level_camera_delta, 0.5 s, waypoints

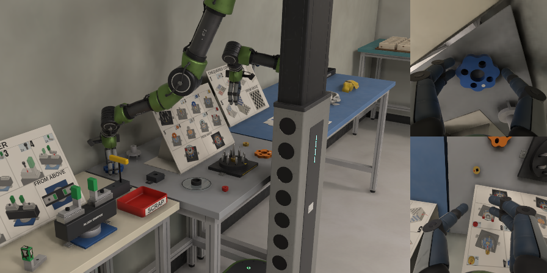R 136 645 2224, 0 100 0, -32 0 -95, 36, tips 0 -27 146, 12 26 146, -12 26 146. L -378 839 1931, 0 100 0, -35 0 94, 84, tips 0 51 146, 12 -50 147, -12 -50 146. Base. Camera 856, 0 35 94, 100 0 0

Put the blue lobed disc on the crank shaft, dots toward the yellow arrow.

R501500500500500500501t500500499i500500500m500500500 L500501500500501501492t500498500i500507500m500504500 B501500500
